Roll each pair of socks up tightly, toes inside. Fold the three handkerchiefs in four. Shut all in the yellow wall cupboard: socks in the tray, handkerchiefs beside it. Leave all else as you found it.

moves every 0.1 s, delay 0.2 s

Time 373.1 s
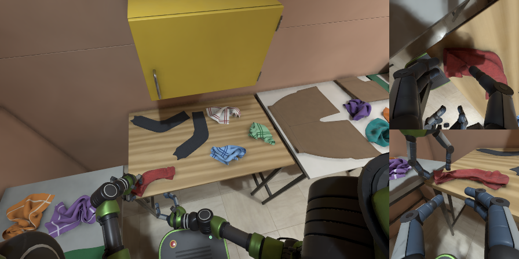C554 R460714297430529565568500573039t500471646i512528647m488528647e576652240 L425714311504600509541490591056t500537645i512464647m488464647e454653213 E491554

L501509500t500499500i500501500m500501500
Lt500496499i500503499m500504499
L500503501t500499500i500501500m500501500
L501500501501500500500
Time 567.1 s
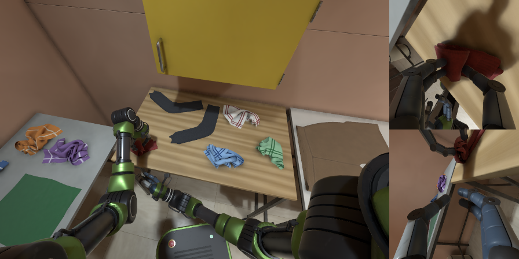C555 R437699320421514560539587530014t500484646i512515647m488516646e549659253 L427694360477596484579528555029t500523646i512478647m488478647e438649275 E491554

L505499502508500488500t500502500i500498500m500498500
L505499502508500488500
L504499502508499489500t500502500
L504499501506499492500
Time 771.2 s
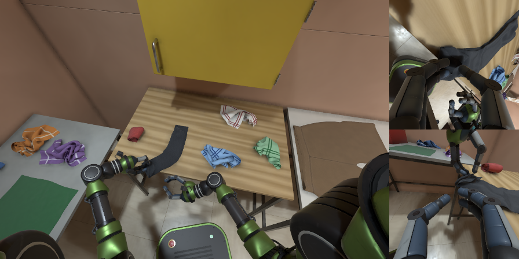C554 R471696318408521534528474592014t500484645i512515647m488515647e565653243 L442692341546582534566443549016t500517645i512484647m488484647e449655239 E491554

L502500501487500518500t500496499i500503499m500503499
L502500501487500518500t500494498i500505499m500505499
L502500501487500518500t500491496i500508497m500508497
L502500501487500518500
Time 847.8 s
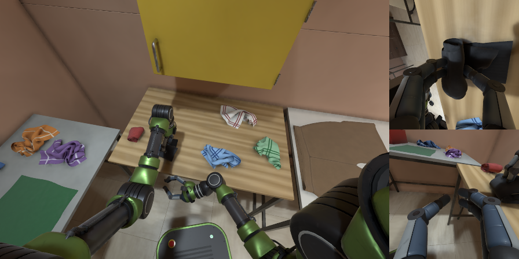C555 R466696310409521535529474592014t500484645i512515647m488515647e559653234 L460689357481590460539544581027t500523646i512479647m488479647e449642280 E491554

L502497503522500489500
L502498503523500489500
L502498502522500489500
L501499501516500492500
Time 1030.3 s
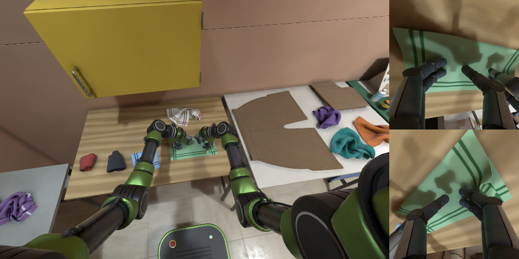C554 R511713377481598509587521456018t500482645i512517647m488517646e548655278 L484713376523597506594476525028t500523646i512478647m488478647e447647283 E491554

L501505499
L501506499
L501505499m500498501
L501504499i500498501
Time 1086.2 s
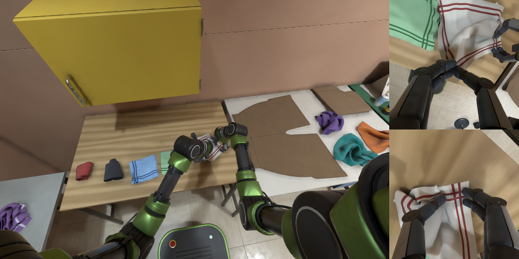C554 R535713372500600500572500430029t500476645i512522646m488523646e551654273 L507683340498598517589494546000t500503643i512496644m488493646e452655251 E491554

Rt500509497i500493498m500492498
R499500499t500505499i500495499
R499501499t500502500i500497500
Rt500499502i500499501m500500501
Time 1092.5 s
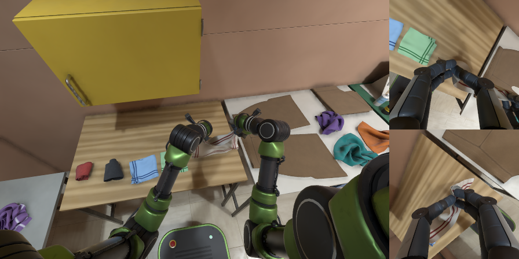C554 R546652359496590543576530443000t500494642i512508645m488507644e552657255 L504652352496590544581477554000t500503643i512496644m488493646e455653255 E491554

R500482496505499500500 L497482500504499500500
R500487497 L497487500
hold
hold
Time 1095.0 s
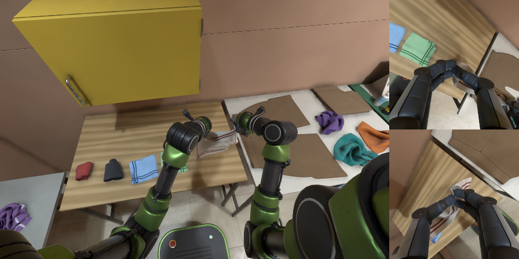C554 R546646355495588547577533445000t500494642i512508645m488507644e552657254 L502646350496588547580475554000t500503643i512496644m488493646e455653256 E491554

R498512482492499499500 L496512483492501500500
R498512485492499498500 L496513486491501500500
R497512488491499498500 L496513488491501500500
R497512491491499498500 L496512490491501499500
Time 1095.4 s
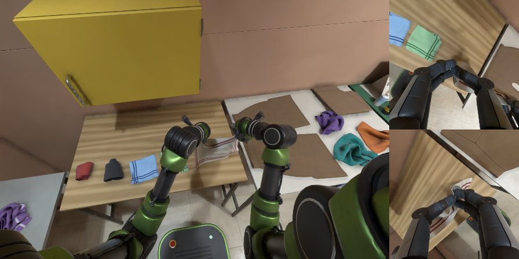C554 R546650350496592540578528444000t500494642i512508645m488507644e551657250 L501650345496591541581479555000t500503643i512496644m488493646e454654253 E491554

R498511494491499499500 L497512493491501499500
R498511499495499499500 L497511498495501500500
R498511504499499500500 L497511504499501501500
R498511511502499500500 L497511511502502501500
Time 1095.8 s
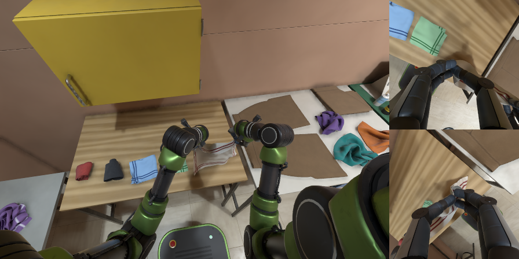C554 R545654347497595531579521442000t500494642i512508645m488507644e552657251 L500654342497595531581484556000t500503643i512496644m488493646e453654253 E491554

R497511516503499500500 L496511517503502501500
R497510522504499500500 L496510523504502500500
R496510526504499500500 L496510527504501500500
R496511528504499500500 L496510528504501501500
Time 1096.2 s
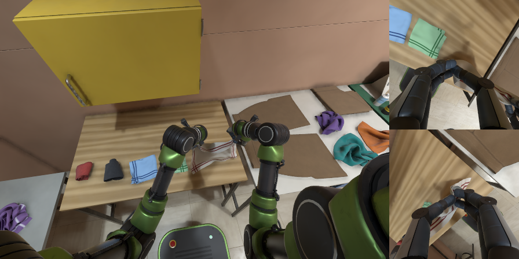C554 R544658351497595532580522443000t500494642i512508645m488507644e552657252 L499658346497595532583484554000t500503643i512496644m488493646e453654253 E491554

R496511528504499500500 L496511527504501501500
R497512525505499500500 L497512525505502501500
R497513522505499500500 L497513523
R498514521505499500500 L497514521504501501500
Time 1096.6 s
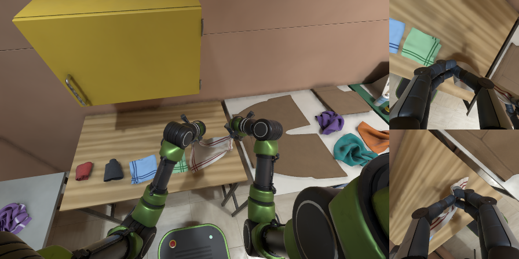C554 R543662360496593535580524445000t500494642i512508645m488507644e552656255 L498662355496593536583483553000t500503643i512496644m488493646e453653256 E491554

R497515520504499500500 L497515520504501501500
R498516520504499500500 L497516520505501501500
R498517520504499500500 L497517520505501500500
R498517520505500500500 L497517520505501500500
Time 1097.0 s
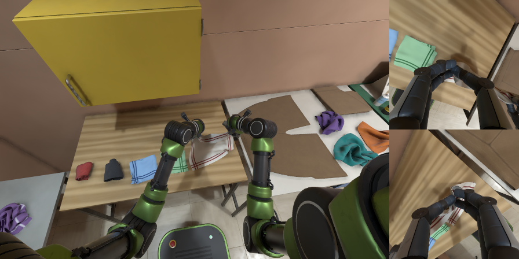C554 R542666368496592540581527447000t500494642i512508645m488507644e552656258 L498667363496591540584482551000t500503643i512496644m488493646e453653258 E491554

R498517520505499500500 L497517519504501501500
R497517519504499500500 L497517519504501501500
R497517519504499500500 L497517519504501501500
R497517518504499500500 L497517519504501501500
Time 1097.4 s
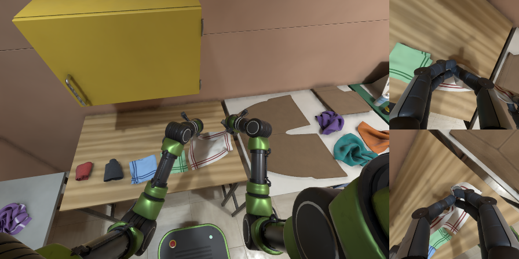C554 R542672375496590544581529449000t500494642i512508645m488507644e552656259 L497672370496589545585480549000t500503643i512496644m488493646e453653259 E491554

R498516518504499500500 L498516519504501501500
R498516518504500500500 L498516518504501500500
R498515518504500500500 L498516518504501500500
R498516517504500500500 L497516517504501500500
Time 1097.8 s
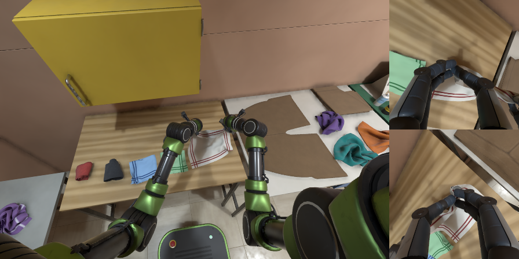C554 R541678381495588548582531452000t500494642i512508645m488507644e552656262 L496678376495587548586479547000t500503643i512496644m488493646e453652262 E491554

R498515517504500500500 L497515517504501501500
R498515517504500500500 L497514516
R498514516504500500500 L498514516503501501500
R498514515503500501500 L498514515503501501500
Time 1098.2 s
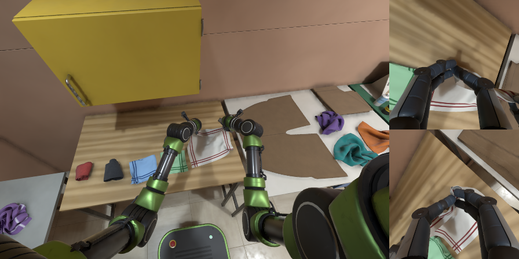C554 R541684387495586551582533453000t500494642i512508645m488507644e553656265 L495684383495585552586478545000t500503643i512496644m488493646e454651264 E491554

R498513514503500501500 L498513515504501501500
R498512514503500500500 L498512514
R498512514503500500500 L498512513503500500500
R498512513503500500500 L498512512503500500500
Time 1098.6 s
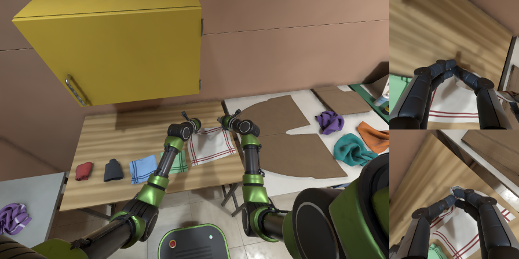C554 R540688393494584554581535454000t500494642i512508645m488507644e553655268 L495688388495584555587477544000t500503643i512496644m488493646e454650268 E491554

R498511512503500500500 L498511512503500500500
R498510511503500500500 L498511511503501501500
R499509510 L498509510
R499506506 L498506506
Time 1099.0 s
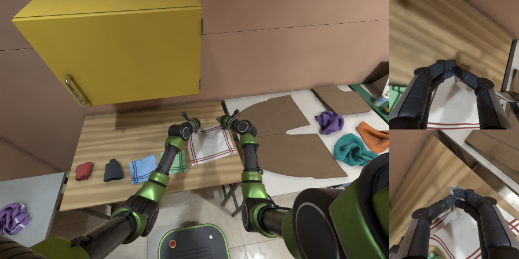C554 R540693398494582557582537455000t500494642i512508645m488507644e553654271 L494692393494582557587476543000t500503643i512496644m488493646e455648270 E491554

R499503503501500500500 L499502503501500500500
R499500500
hold
hold
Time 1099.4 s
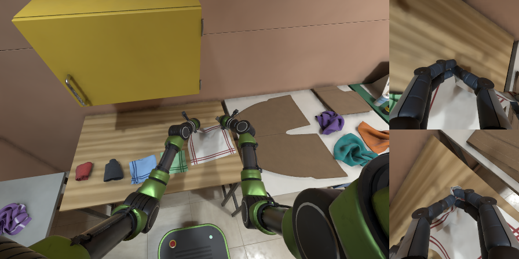C554 R539695400494581558581537456000t500494642i512508645m488507644e553654273 L494695395494581558588476542000t500503643i512496644m488493646e455647273 E491554

hold
R501498497499500501500 L501498495499500500500
R501496494498501502500 L501496491498499501500
R502495491496501503500 L502495487496499501500
R502494490495501503500 L502495484495498501500
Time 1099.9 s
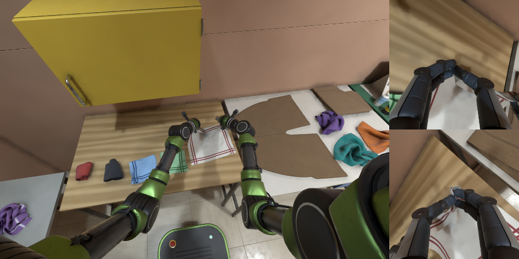C554 R539695400494581558581538456000t500494642i512508645m488507644e553654273 L494695395494581558588476542000t500503643i512496644m488493646e455647273 E491554

R503495489495501503500 L502495483495498502500
R503495488495501504500 L502496482495498502500
R503496487494501504500 L502496481495498502500
R503496486494501504500 L503496480494498502500
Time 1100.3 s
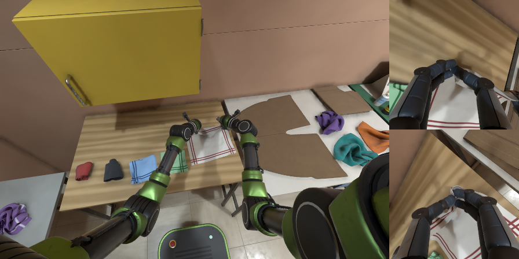C554 R540693397492584554580538453000t500494642i512508645m488507644e553654272 L495693390492584554587479544000t500503643i512496644m488493646e455648270 E491554

R504497485493501504500 L503497479494497502500
R504498485493502504500 L503498479493497502500
R504499484493503503500 L503499478493498501500
R504500484492503501500 L504500478493498499500
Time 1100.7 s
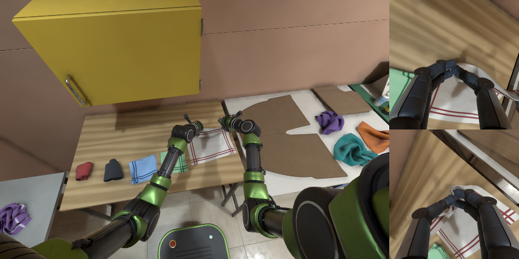C554 R541693393488587548577538449000t500494642i512508645m488507644e553654271 L496693384489587549587484548000t500503643i512496644m488493646e456649268 E491554

R504501483492504500500 L504502478493498498500
R503502483492504499500 L504503478492498497500
R503504482492504499500 L504504479492498497500
R503505483492504499500 L504505479492499497500
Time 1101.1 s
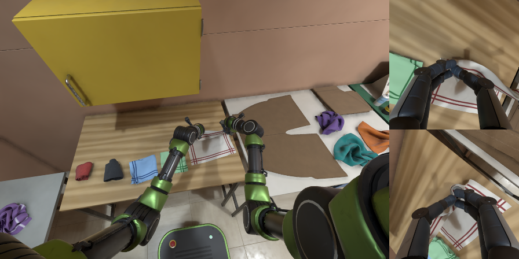C554 R543693388488590541574536444000t500494642i512508645m488507644e554655269 L497693377488590541585488551000t500503643i512496644m488493646e455650265 E491554

R503505484492504499500 L504505479493499497500
R503505484492504499500 L503505480493499497500
R503506485492504499500 L503506482493498497500
R503507485492504499500 L502507483492498497500
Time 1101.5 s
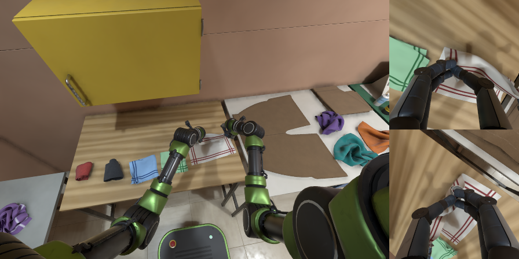C554 R544695382490594533572530437000t500494642i512508645m488507644e553655267 L499695370490594533584490553000t500503643i512496644m488493646e455651263 E491554

R502508487493503499500 L502507484493498497500
R502507488493503499500 L501507485493498498500
R502507489494503499500 L501507486494498498500
R501506490494503499500 L501507488495499498500
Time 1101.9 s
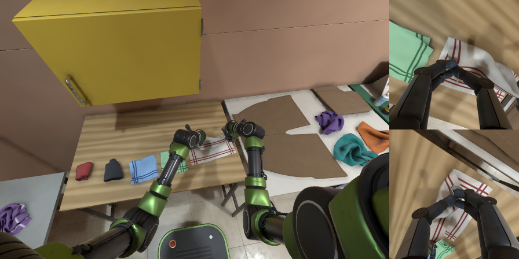C554 R545697377493597525569523432000t500494642i512508645m488507644e553655266 L500697365493597525583492556000t500503643i512496644m488493646e455652262 E491554

R501505493
R500502496 L500502495498500499500
hold
hold
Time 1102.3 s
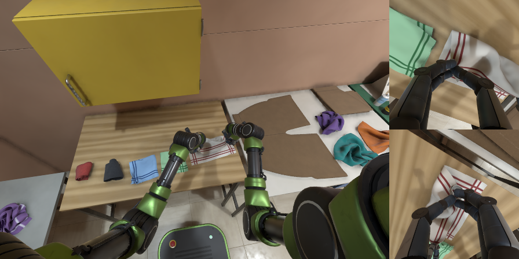C554 R546700374494598519567518428000t500494642i512508645m488507644e553655265 L500700360495598519582493557000t500503643i512496644m488493646e454652261 E491554

hold
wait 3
R499497503501499500500 L499497502501500500500
R498496507502499500500 L499496504502500501500
R497494510503499500500 L498494507503500501500
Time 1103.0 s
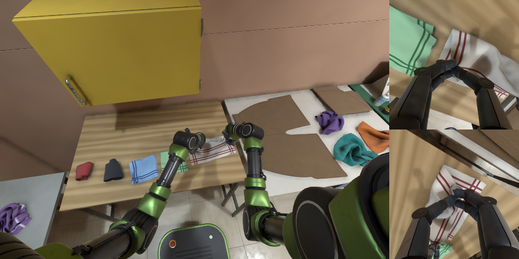C554 R546700374494598518567517428000t500494642i512508645m488507644e553655265 L500700360495598518582494557000t500503643i512496644m488493646e454652261 E491554

R496494512503499501500 L498493508504500501500
R496494513503498501500 L498492509504501501500
R496494515504498501500 L498492510505501502500
R496494516504498500500 L498493511505501502500
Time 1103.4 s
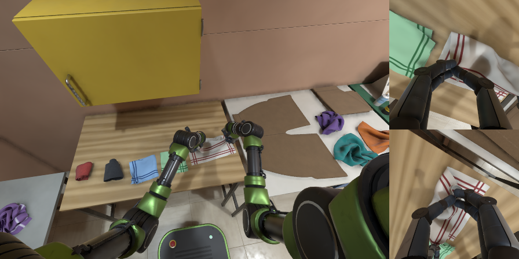C554 R545699377494598521568519429000t500494642i512508645m488507644e553655267 L500698362494598521582493557000t500503643i512496644m488493646e454652261 E491554

R495495516504498500500 L498493511505501502500
R495495518505498501500 L498493511505501502500
R494496519505498501500 L498493512505502502500
R494497519505497501500 L497493513506502502500
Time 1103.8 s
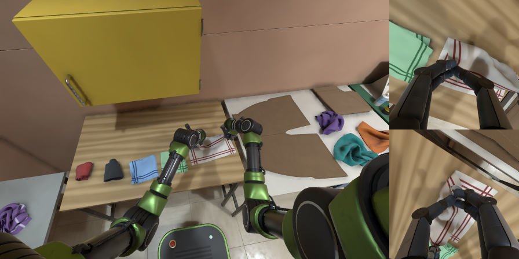C554 R544697382493597524569522432000t500494642i512508645m488507644e553654271 L500696366492596526582492556000t500503643i512496644m488493646e455651263 E491554

R494497519505497500500 L497494514506502502500
R495498519506497500500 L497495513506502502500
R494499518505497500500 L497497513506502502500
R494501519505498501500 L498498512506501502500
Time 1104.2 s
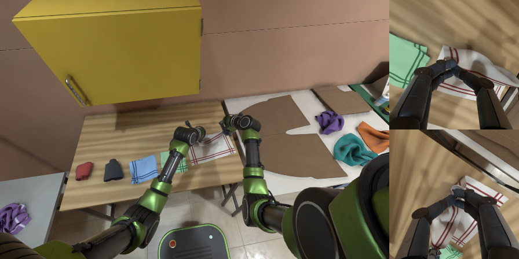C554 R542696389491595529571527435000t500494642i512508645m488507644e553653275 L499694371491594532584490554000t500503643i512496644m488493646e455651264 E491554

R494503518504498501500 L498499512506501502500
R494506517504498501500 L498499512505501502500
R495507517504498500500 L498499511505501502500
R495509515503498500500 L498499511505501502500
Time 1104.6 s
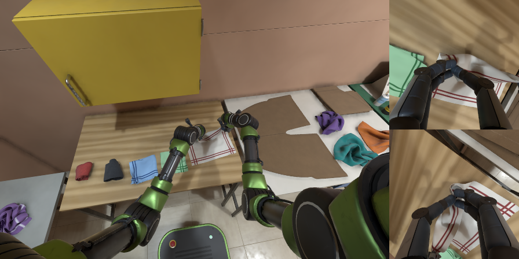C554 R541697396490593534573530438000t500494642i512508645m488507644e554652280 L498693375489592538585489552000t500503643i512496644m488493646e456650265 E491554

R496509514 L498500510505501502500
R496510511502499500500 L498501510
R497510510 L498501509503500501500
R497510509 L499502508503500500500
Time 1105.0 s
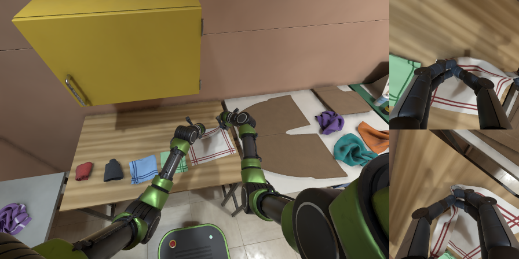C554 R539700401489592537574533441000t500494642i512508645m488507644e554651284 L498693380487589543586488550000t500503643i512496644m488493646e456650267 E491554

R498508508 L499502507
R498506504 L499501505502500500500
hold
L499499500
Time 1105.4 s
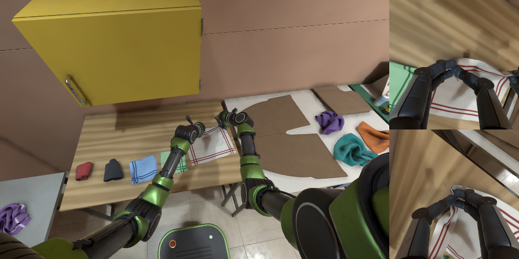C554 R538703405488592538574533442000t500494642i512508645m488507644e553649287 L497694383487588546586487549000t500503643i512496644m488493646e457649268 E491554

hold
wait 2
R501497497499501500500 L499498497499500500500
R502495494498501500500 L499498495498500499500
R502494491498502500500 L499497493497499499500
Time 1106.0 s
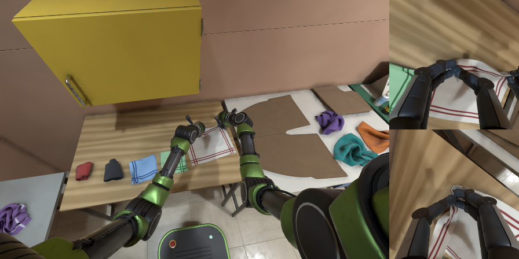C554 R538704405488592538574533442000t500494642i512508645m488507644e553649288 L497694384486587547586487549000t500503643i512496644m488493646e457649268 E491554

R502493489498502500500 L499497492497499499500
R503493488497503500500 L499497491497499499500
R503493487497503500500 L499497490497499499500
R504494486496503500500 L500498489496499498500
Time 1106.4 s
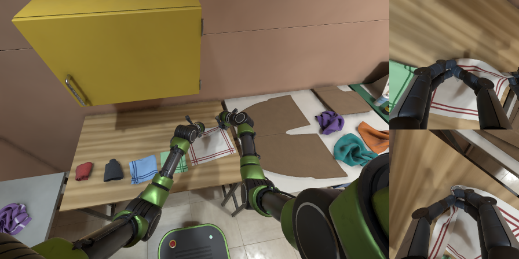C554 R539703403489593536573532440000t500494642i512508645m488507644e553650286 L497694382487589544586488550000t500503643i512496644m488493646e456649268 E491554

R503493486496503500500 L500499487496499498500
R504494485496503500500 L501500485495499498500
R504494484496504500500 L501500484494499498500
R504494483496504500500 L502500483493499498500
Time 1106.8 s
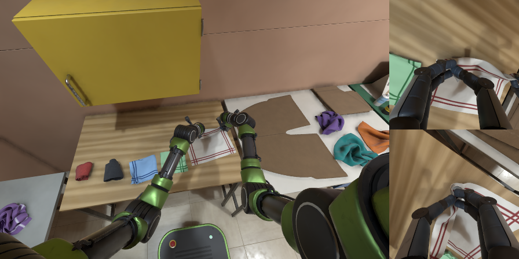C554 R540701399490594533571530436000t500494642i512508645m488507644e553651283 L497693379488591541585488552000t500503643i512496644m488493646e456650267 E491554

R504495483495504500500 L502500482493499497500
R504497484495505500500 L502501482494499497500
R504498485495505499500 L502502482494499498500
R503500485495505499500 L502503483494499498500
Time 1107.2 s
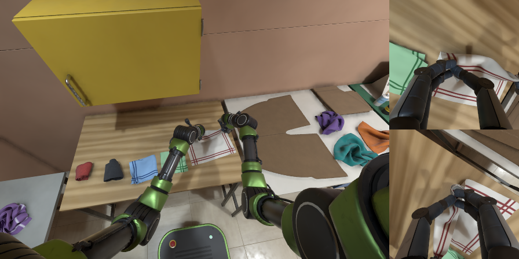C554 R542699394491595529568527432000t500494642i512508645m488507644e553652280 L498694373490594534584490553000t500503643i512496644m488493646e456650265 E491554

R502501485495504499500 L503504483494499498500
R502502486495504500500 L503505484495499498500
R502502487495504500500 L503506485495499498500
R503503488495504500500 L502506487495499498500
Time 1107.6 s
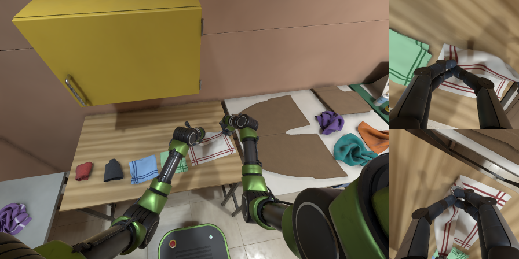C554 R543699389493597524564522427000t500494642i512508645m488507644e553653277 L499695368492596527583491555000t500503643i512496644m488493646e455651263 E491554

R503503488496504499500 L501507488495499498500
R502504489496503499500 L501508489496499498500
R501505489496503499500 L501508489496499499500
R501505490496502499500 L501508490497499499500
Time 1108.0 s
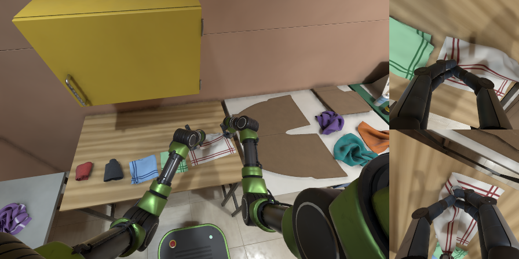C554 R544701385494598519561518423000t500494642i512508645m488507644e553653275 L500697363494597522582493556000t500503643i512496644m488493646e455652262 E491554

R501505492497502499500 L501507491497499499500
R501503494
R500501497499501500500
hold
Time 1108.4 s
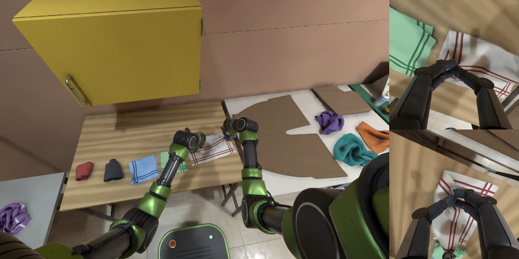C554 R545702382496599514559514420000t500494642i512508645m488507644e553654274 L500700360495598518582494558000t500503643i512496644m488493646e454652261 E491554

hold
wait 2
R500501497499501500500 L500501497499500500500
R501502496 L500502495498500499500
R501503494498501499500 L500504494
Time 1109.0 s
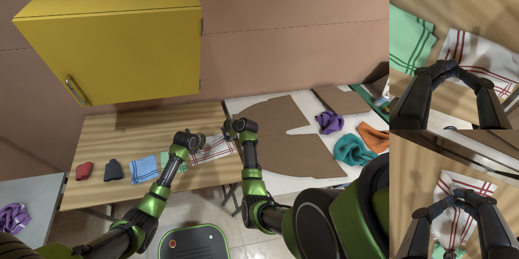C554 R545703382496599513558513420000t500494642i512508645m488507644e553654274 L501701360495598517581494558000t500503643i512496644m488493646e454652261 E491554

R501504494497501499500 L500505493497500499500
R501504493497502499500 L500506492497500499500
R501505493496502499500 L501507492496500499500
R501506494496502499500 L501508493496500499500
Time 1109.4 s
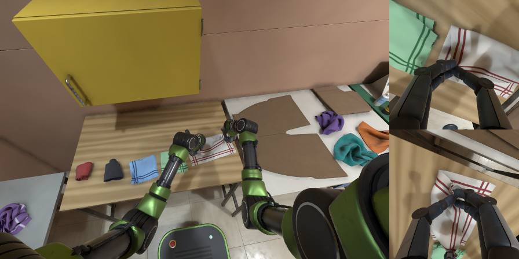C554 R545704380497599511557511419000t500494642i512508645m488507644e553654273 L501702358496599515581495558000t500503643i512496644m488493646e454652260 E491554

R501506494496502499500 L501508493496500498500
R501506495496501499500 L500508494495500498500
R500506495496501499500 L500508494495500498500
R500506496496501499500 L500508495494500498500
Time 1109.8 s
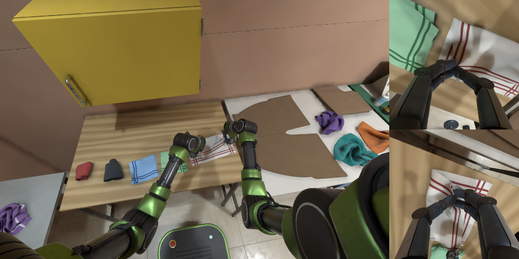C554 R546706378498600507555507417000t500494642i512508645m488507644e553654273 L501705356497599510581497558000t500503643i512496644m488493646e454652261 E491554

R500507496497501498500 L500508495495500498500
R500506497497501499500 L500508496495500499500
R500505497 L500507496496500499500
R500503498
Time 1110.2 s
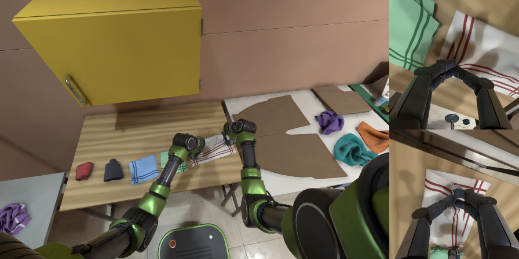C554 R546709377499600502555503416000t500494642i512508645m488507644e553654274 L502708354499600504581498558000t500503643i512496644m488493646e454652262 E491554

R500501498499500499500 L499502498
L499500499
hold
R499499499500500500500
